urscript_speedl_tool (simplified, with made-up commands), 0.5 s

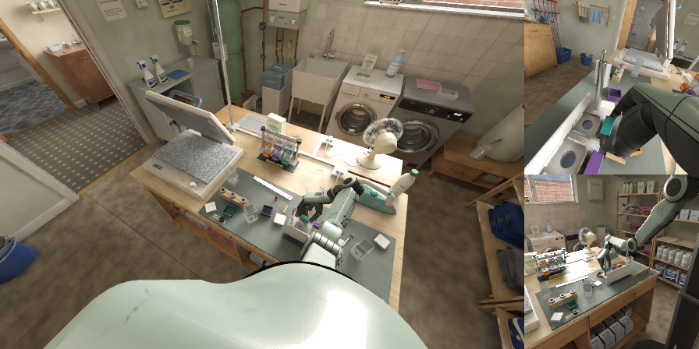R 215 832 410, -20 92 -34, -86 -1 50, 22, tips 20 28 148, 20 84 150, 8 54 75, -14 52 67. Base. Camera 944, 0 78 63, 100 0 0

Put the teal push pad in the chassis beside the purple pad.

speedl(in_tool([-0.009, 0.001, 0.018, 0.00, 0.00, 0.00]), a=5)
rq_move(240)
set_thumb([0.000, 0.000, 0.000])
set_index([0.000, 0.000, 0.000])
set_middle([0.000, 0.000, 0.000])
set_ring([0.000, 0.000, 0.000])
set_base([0.000, 0.000, 0.000])
